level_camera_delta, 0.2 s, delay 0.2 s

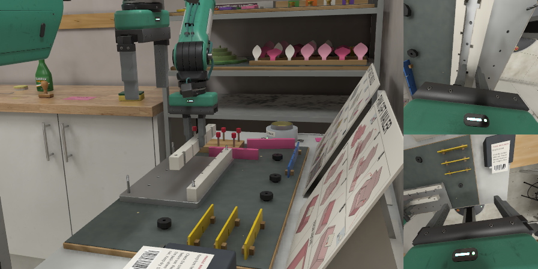R -93 107 739, 0 100 0, -31 0 -95, 110. L -27 298 1074, 1 100 0, -96 1 29, 22. Base. Camera 1231, -1 25 97, 100 4 0

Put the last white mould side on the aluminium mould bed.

R500500500 L409499518500502501478 B500500500
